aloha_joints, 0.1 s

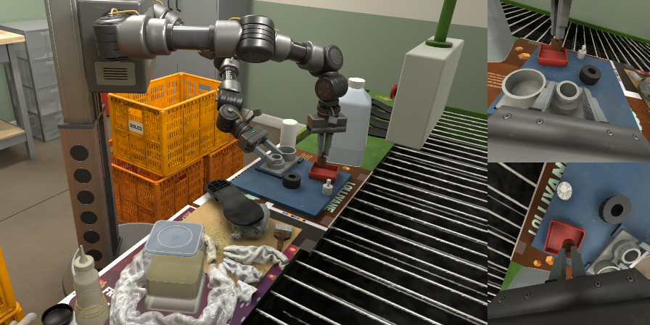R joints 96 15 -127 46 -66 28 -150, 683 -302 903, 2 0 -100, -100 -9 -2, 11. L joints 72 -15 -121 76 2 -54 106, 541 -255 860, 72 -56 -41, -62 -79 0, 51. Torso joints 735. Base. Camera 292 -1412 1438, 11 88 -46, 99 -10 5
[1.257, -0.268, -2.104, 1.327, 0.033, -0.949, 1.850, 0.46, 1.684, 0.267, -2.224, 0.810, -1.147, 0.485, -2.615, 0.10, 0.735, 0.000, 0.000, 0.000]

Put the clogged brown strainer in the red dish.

[1.251, -0.266, -2.096, 1.322, 0.014, -0.940, 1.851, 0.51, 1.682, 0.263, -2.229, 0.799, -1.147, 0.492, -2.619, 0.00, 0.735, 0.000, 0.000, 0.001]
